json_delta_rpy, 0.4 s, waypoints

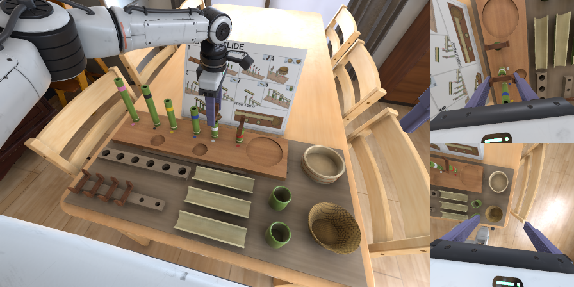R 409 -285 1074, 0 0 -100, 0 -100 0, 128. L 585 132 849, 0 0 -100, -100 2 0, 65. Base. Head 14 52. Camera 143 18 1279, 60 15 -79, 24 -97 0

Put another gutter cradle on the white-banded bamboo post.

{"right": {"position": {"x": -0.2, "y": 0.1, "z": -0.2}}, "left": {"position": {"x": -0.2, "y": 0.5, "z": -17.3}, "rotation": {"roll": 0.1, "pitch": 0.1, "yaw": 0.0}, "grip": 0.70}, "base": {"forward": -0.2, "left": 0.0, "turn_left": 0.0}, "head": {"pan": 0.1, "tilt": -0.1}}
